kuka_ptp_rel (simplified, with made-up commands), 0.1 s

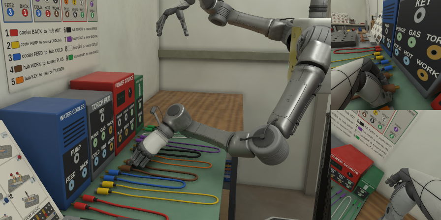R joints 95 42 -50 89 -113 100 -120, 635 -33 452, 0 0 -100, 100 0 0, 104, tips 9 -10 133, 25 112 135, 7 113 135, -11 113 131. L joints 21 37 -34 94 -7 -83 136, 689 397 15, 60 -8 -80, -9 -100 3, 6, tips 16 -35 134, 19 -66 135, 7 -48 77, -11 -44 69. Torso joints 739. Base. Camera 339 1410 507, 21 -94 -27, -97 -22 0

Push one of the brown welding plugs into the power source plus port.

R: PTP_REL {A1 0.01, A2 0.02, A3 0.01, A4 0.05, A5 0.01, A6 0.02, A7 0.03}
L: PTP_REL {A1 -0.02, A2 0.01, A3 0.01, A4 0.05, A5 -0.01, A6 -0.02, A7 0.00}
L: GRIP(0.0)
L: SET_thumb({thumb_x 0.2, thumb_y -1.1, thumb_z -0.4})
L: SET_index({index_x 0.6, index_y 1.2, index_z -1.0})
L: SET_middle({middle_x 0.0, middle_y -0.1, middle_z -2.3})
L: SET_ring({ring_x 0.0, ring_y 0.0, ring_z -1.3})
